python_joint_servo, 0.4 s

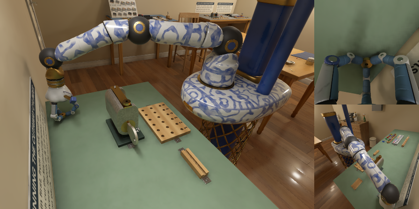R joints 28 81 27 36 -26 64 -12, 683 -216 9, 7 4 -100, 100 -2 7, 20, tips 0 -18 132, 16 9 132, -16 9 132. Torso joints 575. Base. Camera 650 477 514, -43 -69 -58, -87 49 7
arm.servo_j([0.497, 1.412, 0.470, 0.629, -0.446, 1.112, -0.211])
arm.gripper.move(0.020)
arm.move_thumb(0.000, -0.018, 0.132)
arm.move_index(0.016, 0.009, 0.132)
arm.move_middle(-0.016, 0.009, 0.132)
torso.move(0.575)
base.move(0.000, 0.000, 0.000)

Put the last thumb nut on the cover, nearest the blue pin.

arm.servo_j([0.599, 1.231, 0.599, 0.867, -0.525, 1.142, -0.533])
arm.gripper.move(0.005)
arm.move_thumb(0.000, -0.014, 0.129)
arm.move_index(0.010, 0.006, 0.129)
arm.move_middle(-0.008, 0.005, 0.127)
